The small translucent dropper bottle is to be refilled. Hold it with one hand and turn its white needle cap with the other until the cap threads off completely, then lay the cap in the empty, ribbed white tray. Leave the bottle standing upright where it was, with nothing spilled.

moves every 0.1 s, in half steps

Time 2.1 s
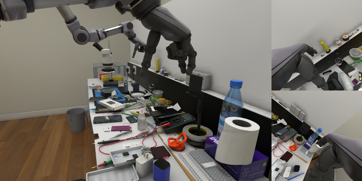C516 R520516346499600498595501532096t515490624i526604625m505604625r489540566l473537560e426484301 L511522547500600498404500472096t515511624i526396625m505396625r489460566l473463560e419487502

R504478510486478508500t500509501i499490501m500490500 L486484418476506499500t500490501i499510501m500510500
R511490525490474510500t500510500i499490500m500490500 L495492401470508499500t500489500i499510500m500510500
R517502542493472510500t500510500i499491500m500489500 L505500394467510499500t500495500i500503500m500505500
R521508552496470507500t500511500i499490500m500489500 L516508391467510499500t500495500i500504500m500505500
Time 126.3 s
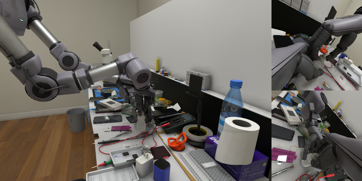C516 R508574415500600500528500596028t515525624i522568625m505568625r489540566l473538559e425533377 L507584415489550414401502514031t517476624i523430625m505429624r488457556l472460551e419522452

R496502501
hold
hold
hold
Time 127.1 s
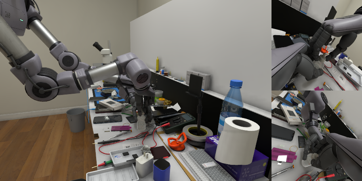C516 R508574415500600500528500596022t515527624i522564625m505564625r489540566l473538559e425533377 L507584415489550414401502514031t517476624i523430625m505429624r488457556l472460551e419522452

Ri500495500m500495500
Ri500495500m500495500
Ri499495500m500495500
Rt500501500i500499499m500499499
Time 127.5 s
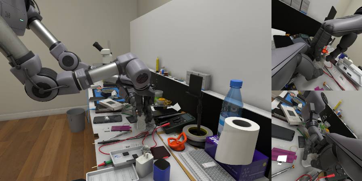C516 R507574415500600500528500596020t515524624i522560626m505559626r489540566l473538559e425533377 L507584415489550414401501514031t517476624i523430625m505429624r488457556l472460551e419522452

Rt500506499i500497498m500498498r500500499l500500499
Rt501511498i500495498m500496498r500500497l500500497
Rt501515497i499492498m500493497
Rr500500497l500500498
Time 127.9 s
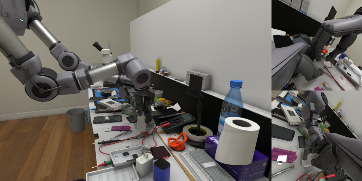C516 R507574415500600500528500596016t515528624i522559625m505558625r489540564l473538557e425533377 L507584415489550414401502514031t517476624i523430625m505429624r488457556l472460551e419522452

R497500500500492500500t501514497i499491497m500492497r500500497l500500498
R497500500500476500500l500500498
R497500500500448500500t501514496r500500497l500500498
R496500499500416500500l500501498
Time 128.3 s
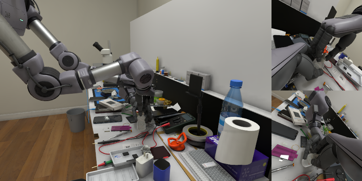C516 R507574415500600500511500599015t515528624i521558625m505557625r489540560l473538554e429531376 L507584415489550414401502514031t517476624i523430625m505429624r488457556l472460551e419522452

R499500499500394500500r500501497l500501498
R499500499500388500500
R499500499500386500500r500501498l500501498
R499500499500386500500
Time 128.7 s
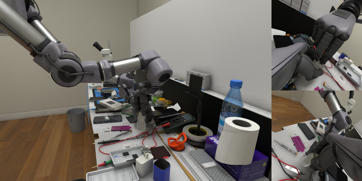C516 R507574415501600500438500579014t516528624i521559625m505557625r488541557l472539552e448519379 L507584415489550414401502514031t518476624i523430625m505429624r488457556l472460551e419522452

R499500499499398501500i499490497r500501498
R499500501499416501500 Lt502455479
R499500501500444500500
R499500501500472500500
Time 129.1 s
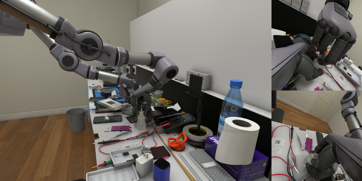C516 R507574415499600501405499531014t516529624i522559626m505557625r488542556l472540551e461500388 L508584415489550414401501514031t517476624i523430625m505429624r488457556l472460551e419522452

R499502499499492499500
Rt499513496r500501500
R499502501
hold
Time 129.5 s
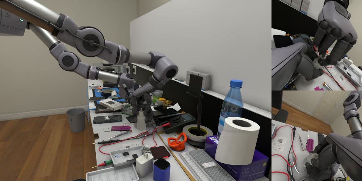C516 R507574415499600500404499527014t516529624i522559626m505557625r488543555l472540551e462499389 L507584415489550414401501514031t517476624i523430625m505429624r488457556l472460551e419522452

R497500500500500500500
hold
hold
hold
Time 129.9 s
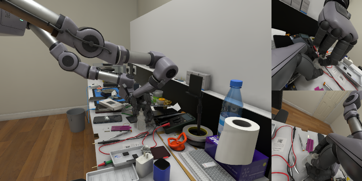C516 R507574415499600500404499527015t516528624i521559626m505557625r488543555l472540551e461499388 L507584415489550414401501514031t517476624i523430625m505429624r488457556l472460551e419522452

R497500500500500500500
hold
hold
hold
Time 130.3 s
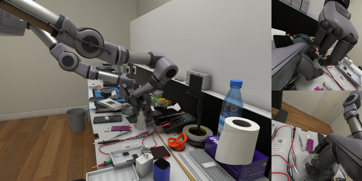C516 R507574415499600500404499527015t515528624i521558626m505557625r488543555l472540551e461500388 L507584415489550414401501514031t517476624i522430625m505429624r488457556l472460551e419522452

hold
R501502501500504500500t500507498i500495498m500497498
R503502503499512499500t501500500i500499500m500499500
R504500501499534499500t500499500i500501500m500501500
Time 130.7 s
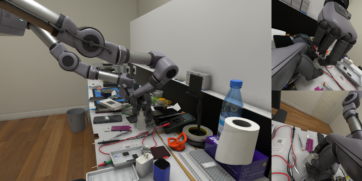C516 R507574415499600500405499530016t516528624i522560626m505558625r488543555l472540551e461500388 L507584415489550414401501514031t517476624i523430625m505429624r488457556l472460551e419522452

R501502501501558499500
R499502499501580499500t499499500i500500499m500500499
R497502500500594500500t500498500m500501499
R496502499500602500500t500495500i500503499m500505500
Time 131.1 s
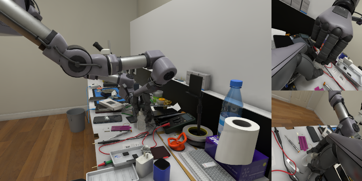C516 R508574415500600500432501573020t515526624i522563626m505559625r488543556l472540551e450516381 L507584415489550414401501514031t517476624i522430625m505429624r488457556l472460551e419522452

R497502500501606501500i501507499m500510500r500498504l500499504
R494502500501604501500t500498500i501507499m500508500r500499505
R494502500501602501500t500501500i500504500m500504500r500499505l500499505
R494502500501586499500t500502500r500499505l500499504
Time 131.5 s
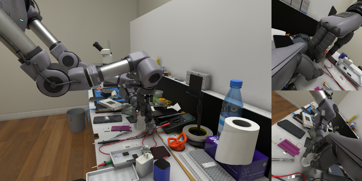C516 R508574415499600500498500600031t516523624i523569625m505568625r488542560l473539555e433530376 L507584415489550414401501514031t517476624i522431625m505430624r488457556l472460551e419522452

R497502500501564499500t499502501i500499501r500499505l500499504
R497502500500536500500r500499504
Ri500499500
Rt500501500r500499501
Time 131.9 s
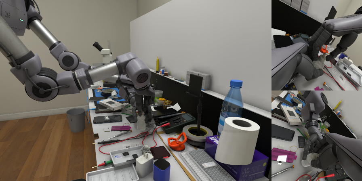C516 R508574415500600500528500596029t515525625i522569626m505568625r489541565l473538559e425533377 L507584415489550414401501514031t517476624i522431625m505430624r488457556l472460551e419522452

hold
Rt500503499i500498500m500499500
Rt500506500i500495500m500496500
Rm500496500
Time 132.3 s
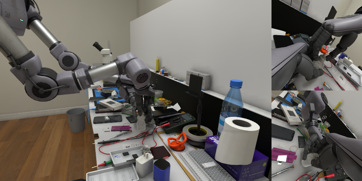C516 R507574415500600500528500596025t515527624i522566625m505567625r489540566l473538559e425533377 L507584415489550414401501514031t517476624i522431625m505430624r488457556l472460551e419522452

Rt500499500i500495500m500496500
Ri500495500m500496500
Ri500495500m500496500
Ri499495500m500495500
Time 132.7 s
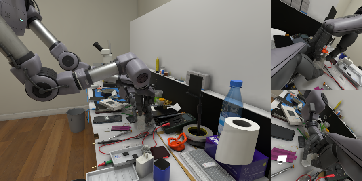C516 R507574415500600500528500596021t515526625i522561626m505562625r489540566l473538559e425533377 L507584415489550414401501514031t517476624i522431625m505430624r488457556l472460551e419522452

Ri500500499m500495500
R496502499i500501499m500495500
Rm500495500
Rt501507499i500496500m500498499
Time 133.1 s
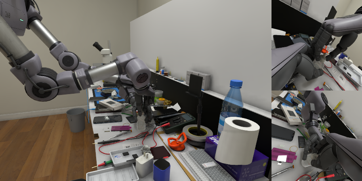C516 R507574415500600500528500596019t514525625i522561625m505558626r489540566l473538559e425533377 L507584415489550414401501514031t517476624i522431625m505430624r488457556l472460551e419522452

Rt501512498i499493499m500496498r500500497l500500498
Rt502516496i499491498m500494496
Rt501511497i499493498m500495497r500500497l500500497
R497502500500498500500r500500497
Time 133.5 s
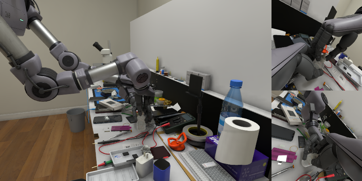C516 R507574415500600500528500596015t514528624i522560626m505557625r489540563l473538557e425533377 L507584415489550414401501514031t517476624i522431625m505430624r488457556l472460551e419522452

R496502499500484500500l500500498
R496502499500464500500r500500497l500500498
R496502499500432500500
R496502499500404500500t501512497i499492497r500501497l500501498
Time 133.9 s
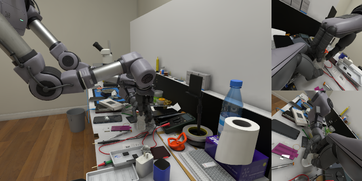C516 R507574415500600500502500600015t515528624i522559626m505557625r489540559l473538555e431531375 L507584415489550414401501514031t517476624i522431625m505430624r488457556l472460551e419522452

R499500499500390500500t501511497i499493497l500501498
R499500499499386501500t501513497i499492497r500501498l500501498
R499500499499386501500t501514496i499491497m500495498r500501498l500501498
R499500499500388500500i499490497m500494498r500501499
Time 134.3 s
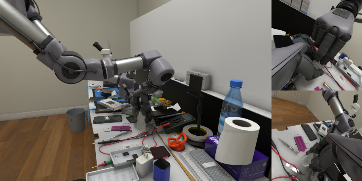C516 R507574415500600500430500572015t516529624i522560625m505557625r488541557l473539552e450517381 L507584415489550414401501514031t517476624i522431625m505430624r488457556l472460551e419522452

R499500499500408500500r500502499l500501499
R499500499499428501500i499489496
R500500500497460500500
R500500500499486499500
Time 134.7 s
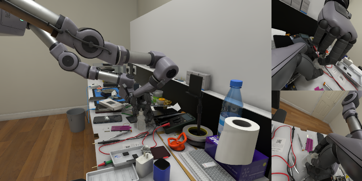C516 R507574415499600500404499528014t516529624i522560625m505557625r488543556l472540551e461499388 L507584415489550414401501514031t517476624i522431625m505430624r488457556l472460551e419522452

hold
hold
R500500500499504499500t499510497i499492497m500496498
R500500500499512499500t500503499i500497499m500499499
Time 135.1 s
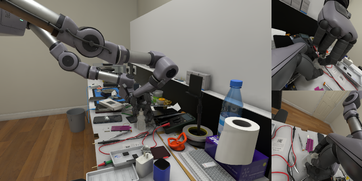C516 R507574415499600500404499528014t516529624i522560625m505557625r488543556l472540551e461500388 L507584415489550414401501514031t517476624i522431625m505430624r488457556l472460551e419522452

R501500499500534500500t500499500i500501500m500501500
R500502500500556500500
R500502500499580499500t500499500
R499502501499596499500i500500499m500500499
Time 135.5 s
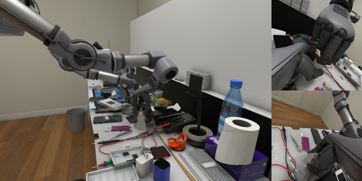C516 R507574415500600499420500560018t515528624i522563626m505560626r488543556l472540551e454512383 L507584415489550414401501514031t517476624i522431625m505430624r488457556l472460551e419522452

R499502499500602500500t500497500i500502500m500502500
R497500500503604500500t500495500i501507499m500507499r500499503l500499502
R497500500503604500500t500496500i501507500m500509500r500498506l500498505
R494502500501602499500t500499500i500504500m500506500r500497507l501498506
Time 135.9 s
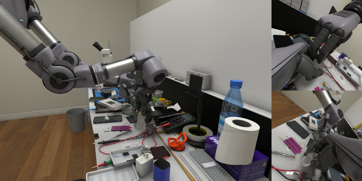C516 R508574415500600500480500598028t515523624i522568625m505566625r488542559l473539553e438527376 L507584415489550414401501514031t517476624i522431625m505430624r488457556l472460551e419522452

R496502501500586500500t500502500r500498506l500499505
R496500501500566500500i500499500r500499504l500500503
R499500501501538499500l500500502
R497500500501514499500
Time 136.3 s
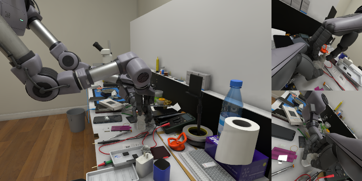C516 R507574415500600500527500596028t515525624i522569625m505568625r489540565l473538559e425533377 L507584415489550414401501514031t517476624i522431625m505430624r488457556l472460551e419522452

Rr500500501
hold
R497502500i500499500m500499500
Rt500503500i500495500m500495500
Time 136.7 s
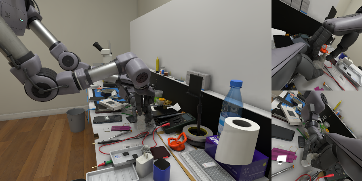C516 R507573415500600500528500596028t515525624i522569625m505568625r489540566l473538559e425533377 L507584415489550414401501514031t517476624i522431625m505430624r488457556l472460551e419522452

R497504500
Rt500503500i500495500m500495500
Rt500498500i500495500m500495500
Ri500495500m500495500
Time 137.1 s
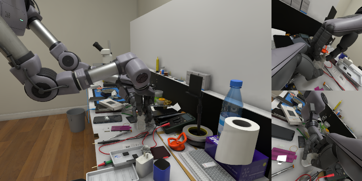C516 R507574415500600500528500596020t515527624i522562625m505562625r489540566l473538559e425533377 L507584415489550414401501514031t517476624i522431625m505430624r488457556l472460551e419522452

Ri500495500m500495500
Ri500500499m500495500
R496500499t500501501i500499500m500499500
Rt500507499i500496499m500498498r500500499
R496502499t501512497i499493498m500495497r500500497l500500497
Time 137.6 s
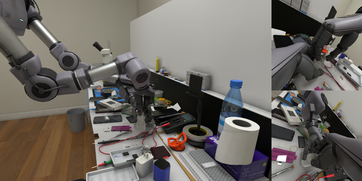C516 R507574415500600500528500596018t515526624i522560626m505558626r489540566l473538559e425533377 L507584415489550414401501514031t517476624i522431625m505430624r488457556l472460551e419522452

Rt501512497i499492498
R497502500500498500500t501509498i499494498r500500497
R496500499500484500500r500500497l500500498
R496500499500464500500l500500498
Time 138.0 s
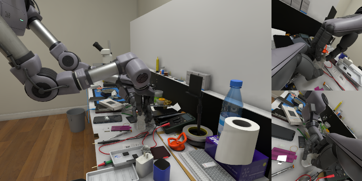C516 R507574415500600500524500597016t515528624i522560625m505558625r489540562l473538556e426533377 L507584415489550414401501514031t517476624i522431625m505430624r488457556l472460551e419522452

R497502500499432501500m500496498r500500497l500500498
R497502500499402501500t500510498i499493498m500495498l500501498 Lm500523491
R499500499500390500500t500512497i499492498m500494498r500501497l500501498
R497500497501388501500t500514496i499492497m500494497l500501498
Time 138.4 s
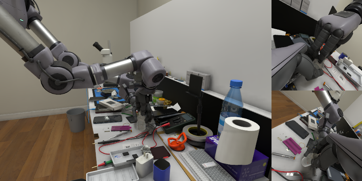C516 R507574415501600500465500594015t516528624i522560626m505557625r489540558l473539553e441525377 L507584415489550414401501514031t517476624i522431625m505430624r488457556l472460551e419522452

R499500499500386500500i499491497r500501498l500501498
R499500499500392500500t501513496r500501499
R499500499499406501500r500501499l500501499
R499500499499428501500
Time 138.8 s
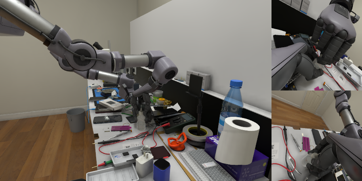C516 R507574415500600501410500544015t516529624i522560626m505557625r488542556l472540551e457507385 L507584415489550414401501514031t517476624i522431625m505430624r488457556l472460551e419522452

R499500499499458499500
hold
hold
hold
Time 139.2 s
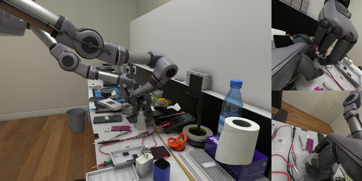C516 R507574415500600500404500527015t516529624i522561626m505557625r488542556l472540551e461500388 L507584415489550414401501514031t517476624i522431625m505430624r488457556l472460551e419522452

R500500500500504500500t500506499i500495498m500497499
R501500499500512500500t500499500i500499500m500499500
R501502499500534500500i500501500m500501500
R500502500500556500500
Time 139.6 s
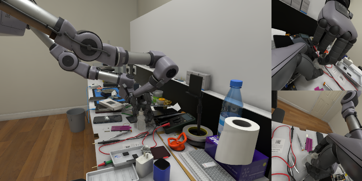C516 R507574415500600500405500533017t516528624i522562626m505558625r488542556l472540551e459504387 L507584415489550414401501514031t517476624i522431625m505430624r488457556l472460551e419522452

R499502499500580500500t500499500i500500499m500500499
R497502500500594500500t500498500i500501500m500500499
R496502499500604500500t500495500i500504499m500505499
R496502501500606500500i501507499m500509499r500499505l500499504
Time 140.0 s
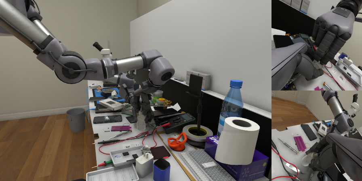C516 R507574415500600499447501585022t516526624i522564626m505561625r488542556l472540551e446521378 L507584415489550414401501514031t517476624i522431625m505430624r488457556l472460551e419522452

R497502500501604501500t499498501i500505500m500508501r500498506
R496500501503600500500t499501500i500502500r500498506l500499505
R497500500501584499500t499502500r500499505l500499504
R496500501501566499500t500502500i500499500l500499504
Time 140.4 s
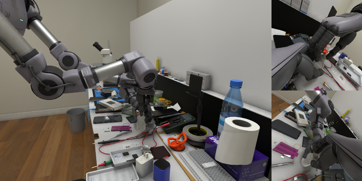C516 R507573415500600500512500599029t515524624i522569625m505569625r489540563l473538557e429531376 L507584415489550414401501514031t517476624i522431625m505430624r488457556l472460551e419522452

R497500500500536500500m500499500
R497502500500514500500r500500501
hold
hold
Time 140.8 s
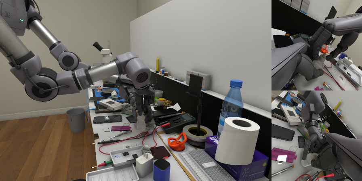C516 R508573415500600500528500596028t515526624i522568625m505568625r489540566l473538559e425533377 L507584415489550414401501514031t517476624i522431625m505430624r488457556l472460551e419522452

Rt500501500i500498500m500498500
Rt500504500i500495500m500495500
R496502501m500495500
Rt500504500i500495500m500495500
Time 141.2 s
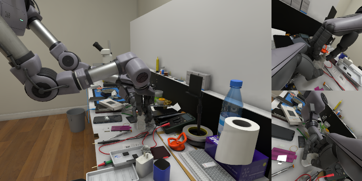C516 R507574415500600500528500596021t515528624i522564625m505564625r489540566l473538559e425533377 L507584415489550414401501514031t517476624i522431625m505430624r488457556l472460551e419522452

Rt500499500i500495500m500495500
Ri500495500m500495500
Ri499494500m500494500
Ri500500499m500497500
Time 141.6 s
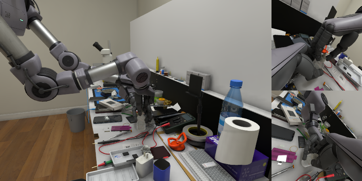C516 R507574415500600500528500596018t515526624i522560626m505559626r489540566l473538559e425533377 L507584415489550414401501514031t517476624i522431625m505430624r488457556l472460551e419522452

Rt501508499i500497499m500498499
Rt501514497i500495498m500496497r500501498l500500498
R496502499500498500500t502518495i499492497m500493496r500500497
R496500499500484500500r500500497l500500497
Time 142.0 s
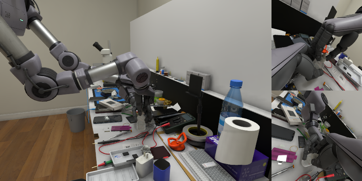C516 R507574415500600500528500596015t515529624i522560625m505558625r489540564l473538558e425533377 L507584415489550414401501514031t517476624i522431625m505430624r488457556l472460551e419522452

R496500499500464500500i499491497m500492496r500500497
R497502500500432500500i499490497r500500497l500500498
R497502500500404500500r500500497l500500498
R499500499499388501500
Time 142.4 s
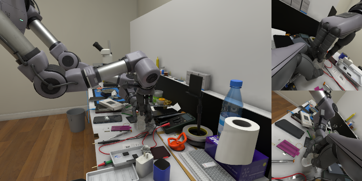C516 R507574415501600500494500600015t515529624i522560625m505558625r489540560l473538555e436528376 L507584415489550414401501514031t517476624i522431625m505430624r488457556l472460551e419522452

R499500499500386503500t500516496r500501497l500501498
R499498499500386503500
R499498499500390500500m500493497l500501498
R497496500500406500500r500501499l500501498
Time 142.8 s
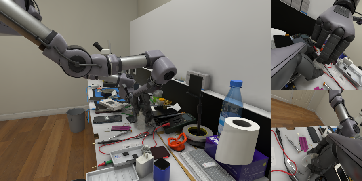C516 R507573415500600500418500557015t515529624i522560626m505558625r488541557l473539553e454512383 L507584415489550414401501514031t517476624i522431625m505430624r488457556l472460551e419522452

R499494501500430500500
R500496500500458500500
Rm500492497r500501499l500501499
R497500500
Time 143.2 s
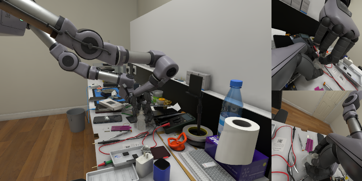C516 R507573415500600501404499527015t514529624i522560626m505558625r488542556l472540551e460501388 L507584415489550414401501514031t517476624i522431625m505430624r488457556l472460551e419522452

hold
hold
hold
hold
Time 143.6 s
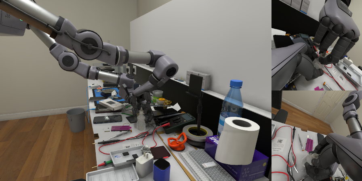C516 R507573415500600501404500527015t514529624i522560625m505558626r488543556l472541551e460501388 L507584415489550414401501514031t517476624i522431625m505430624r488457556l472460551e419522452

hold
R500500500
hold
hold
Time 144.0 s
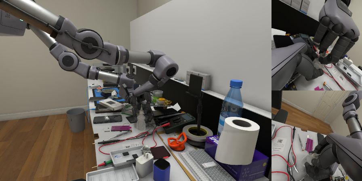C516 R507573415500600501404500528015t514529624i522560626m505558626r488543556l472541551e460501388 L507584415489550414401501514031t517476624i522431625m505430624r488457556l472460551e419522452

hold
R499494501500516500500
R499488501499532499500
R496486499499538501500
